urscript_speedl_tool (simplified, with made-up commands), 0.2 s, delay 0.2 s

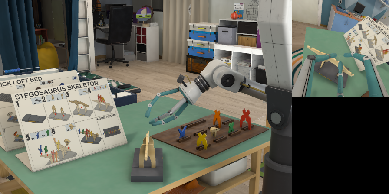R 15 435 1244, -81 58 -6, -5 4 100, 27, tips 0 -20 199, 17 10 199, -17 10 199. Base. Camera 1377, 0 27 96, 100 1 0

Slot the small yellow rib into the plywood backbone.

speedl(in_tool([-0.139, 0.146, -0.127, -0.46, 0.00, 0.34]), a=5)
rq_move(214)
set_thumb([0.000, 0.000, 0.000])
set_index([0.000, 0.000, 0.000])
set_middle([0.000, 0.000, 0.000])
set_base([0.000, 0.000, 0.00])
